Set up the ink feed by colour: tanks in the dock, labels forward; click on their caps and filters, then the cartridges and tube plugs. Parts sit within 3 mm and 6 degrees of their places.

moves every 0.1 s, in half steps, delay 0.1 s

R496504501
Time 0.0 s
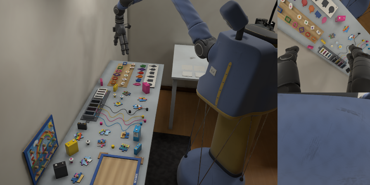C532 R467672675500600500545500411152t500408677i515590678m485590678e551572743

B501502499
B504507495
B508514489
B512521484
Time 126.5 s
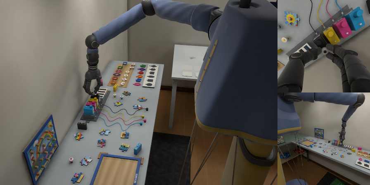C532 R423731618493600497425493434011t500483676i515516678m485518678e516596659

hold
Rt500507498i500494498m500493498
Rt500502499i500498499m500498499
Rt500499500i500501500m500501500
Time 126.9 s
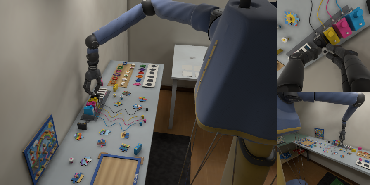C532 R423731618493600497425493434012t500483676i515516678m485518678e516596659

Rt500498500i500502500m500502500
Rt500497500i500504500m500503500
Rt500497500i500504500m500504500
hold
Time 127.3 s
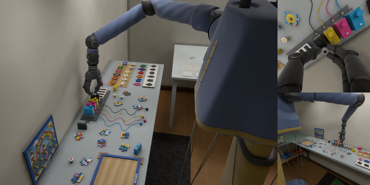C532 R423731618493600497425493434019t500479676i515520678m485521678e516596659

Rt500498500i500502500
Rt500498500m500500501
R498494501i500501500
R499484503498500501500
R499480509495500504500t500499500
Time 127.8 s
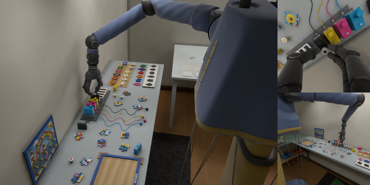C532 R423730617493600497425493434023t500477676i515522678m485523679e516596660

R501482516491500505500
R505492528485500507500
R506502536484500508500
R504510530487500506500
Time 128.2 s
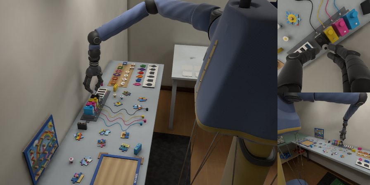C532 R424726621489599490426485435024t500476676i515522678m485522679e525596665

R499512517
R497516505
R499518503498500501500
R501518504
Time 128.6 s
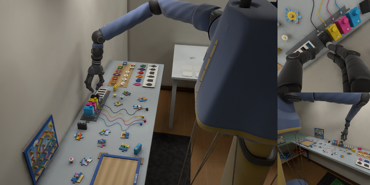C532 R424727624487598486426481435024t500476676i515522678m485522679e527597667

R504522507i500502501
R506528506i500502502e503500501
R506532504
R506536504i500501503
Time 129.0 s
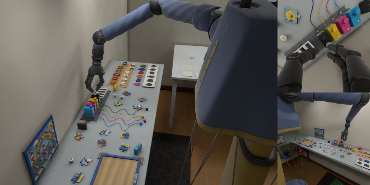C532 R424728624485598484426478436024t500476676i515523676m485522679e528597667

R506540504
R508540506i500501504
R508536506i500501505
R503524503
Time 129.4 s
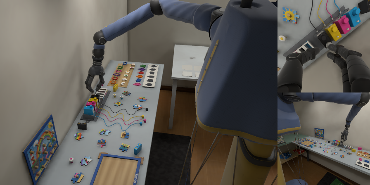C532 R424729624484597483427477436024t500476676i515523675m485522679e529598667

R501510502i500500505
R498500501
R496492501i500501503
hold
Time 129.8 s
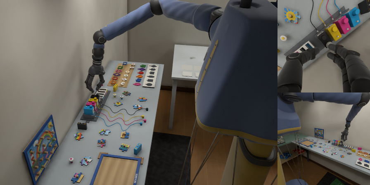C532 R424727624486598484426479436024t500476676i515523680m485522679e528597667

Ri500499499
R501502502i500499497
hold
R499502503
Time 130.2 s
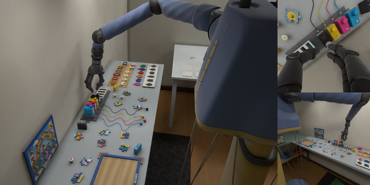C532 R424726624486598485426480436024t500476676i515522680m485522679e528597667

R502494506
R512486511
R537496530504500499500
R562514546505500496500e549488528
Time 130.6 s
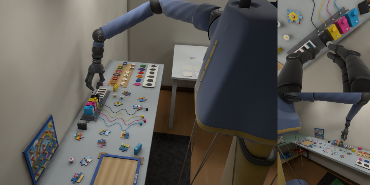C532 R426724625486598486426480435024t500476676i515523678m485522679e532595669

R578530556506500494500e554490528
R580538555509500495500
R579546553511500494500
R575550553510500492500
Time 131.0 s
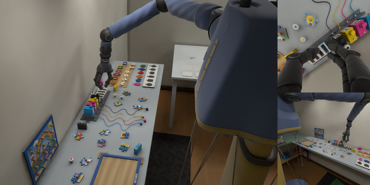C532 R443729636489599492426486435024t500476676i515523678m485522679e543595675

R567558547508500493500
R554564541509500495500
R534558526e515510506
R515542514
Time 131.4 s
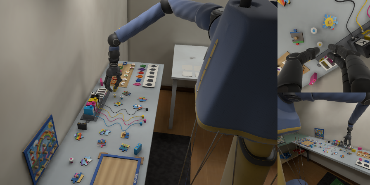C532 R456741645493600498425494434024t500476676i515523678m485522679e547599676

R502522506
R499510503
hold
hold
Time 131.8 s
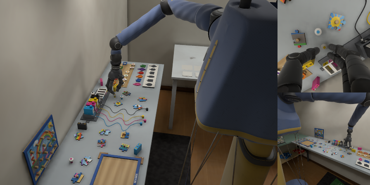C532 R457745646493600498425494434024t500476676i515523678m485522679e547600676

R498512501
R500520500
R500530500
R499532503
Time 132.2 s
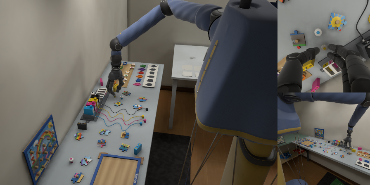C532 R457747646493600498425494434024t500476676i515523678m485522679e546601676

R499530503
R499520503
R499512503
hold
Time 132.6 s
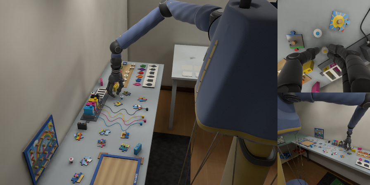C532 R458751646493600498425494434024t500476676i515523678m485522679e545603675

hold
Rt500504500i500496500m500495499
Rt500505500i500495500m500494499
Rm500494499
Rt500505500i500495500m500495500
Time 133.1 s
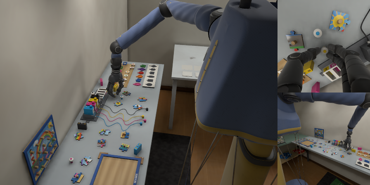C532 R458751646493600498425494434017t500480676i515519678m485518678e545603675

Rt500499500i500495500m500501500
Rt500501500i500499500m500499500
Rt500505498i500497498m500496498
Rt500510497i500495498m500494498
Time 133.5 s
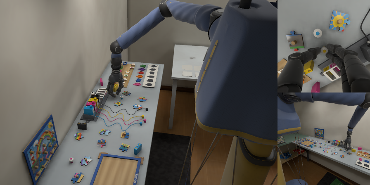C532 R458751646493600498425494434014t500480677i515517678m485517678e545603675

R498504501t500508497i500495498
R498492501t500508497i500494498m500494498
R496478501
R490454495e511472507
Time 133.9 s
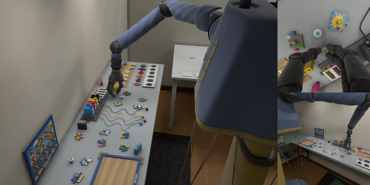C532 R457749646493600498425494434012t500482676i515517678m485516678e546602676

R482434483e501462504
R465424465
R450430452t500509496i500493497m500493497
R438442436t500510496i500492497m500492497
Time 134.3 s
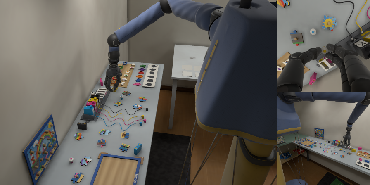C532 R451733639493600498425493434012t500482676i515517678m485516678e543595675

R433456432i500491497
R429464427t500510496e429478465
R429472427
R428478425
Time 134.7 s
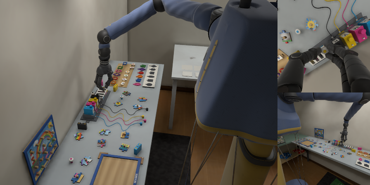C532 R437724624493600498425494434012t500482676i515517678m485516677e529592668

R430486425
R432500430
R441516440e433504453
R462526464
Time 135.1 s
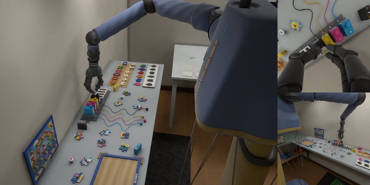C532 R423724609494600498425494434012t500482676i515517678m485516677e513593657

R482524485
R496518499
R499510503
hold
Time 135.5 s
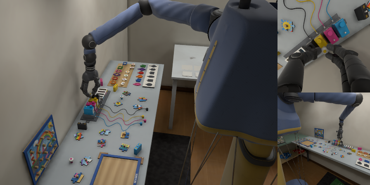C532 R421727606494600498425494434012t500482676i515517678m485516677e511595655

hold
R496508501499500496500
R496512501496500495500
R496518501496500495500
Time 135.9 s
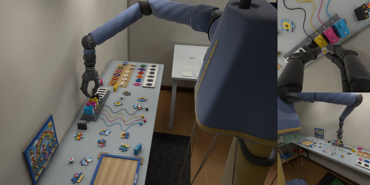C532 R421727606495600497425495434012t500482676i515517678m485516677e510595654

R499522503
R499520503
R499516504
R499516504
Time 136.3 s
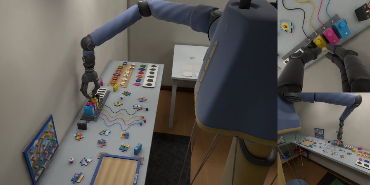C532 R421729606496600496425495434011t500483676i515517678m485516677e509597654

hold
hold
R499502504
R499490504
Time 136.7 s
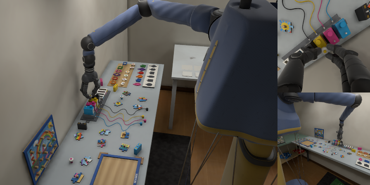C532 R421729606496600496425495434011t500483676i515517678m485516677e509597654

R499490504
hold
hold
hold
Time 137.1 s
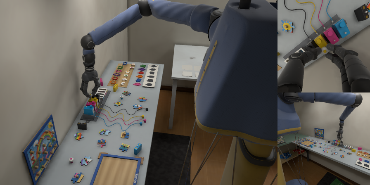C532 R421727606496600496425495434011t500483676i515517678m485516677e510596654

R498508501
R499510498
R500514500
R499518503
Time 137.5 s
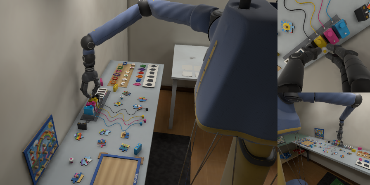C532 R421728606496600496425495434011t500483676i515517678m485516677e510596654

R499518503
R499514503
R499516503
R499514503500500500500
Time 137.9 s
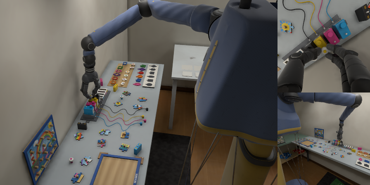C532 R421729606496600496425495434011t500483676i515517678m485515677e510597654

hold
hold
R497500503
R499490503e506482504
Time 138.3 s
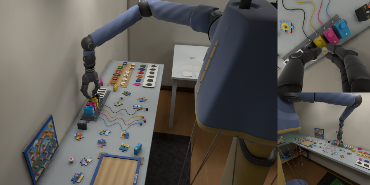C532 R421729606496600496425495434011t500482676i515517678m485516677e510597654

R499490503
hold
hold
hold
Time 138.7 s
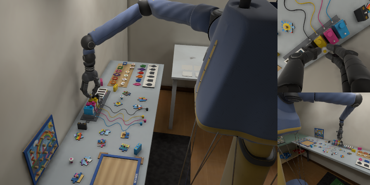C532 R421727606496600496425495434012t500482676i515517678m485516677e510596654

R495506504
R496510506
R496516506
R497518503
R499518503
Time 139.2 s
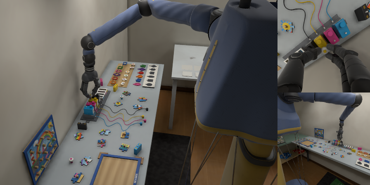C532 R421729606496600496425495434012t500482676i515517678m485516677e509597654

R499514503
hold
hold
Ri500490496m500493498
